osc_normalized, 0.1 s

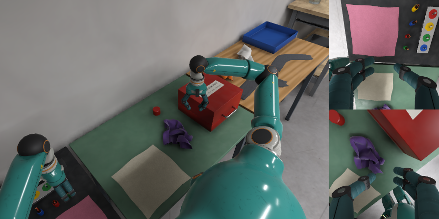R 423 -290 209, -1 0 -100, -67 -75 0, 36, tips 0 -26 145, 12 27 146, -12 26 146. L 450 335 238, -1 -1 -100, 100 0 -1, 39, tips 0 29 146, 12 -28 147, -12 -28 147. Base. Camera -43 319 948, 53 -48 -70, -69 -73 -2

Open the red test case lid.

[-0.020, -0.059, -0.003, 0.002, -0.001, -0.152, 0.51, 0.000, 0.000, 0.000, 0.000, -0.010, 0.003, 0.000, -0.008, 0.004, 0.000, 0.000, 0.000, 0.000, 0.000, 0.000, 0.37, 0.000, 0.000, 0.000, 0.000, 0.000, 0.000, 0.000, 0.000, 0.000, 0.000, 0.000, 0.000]
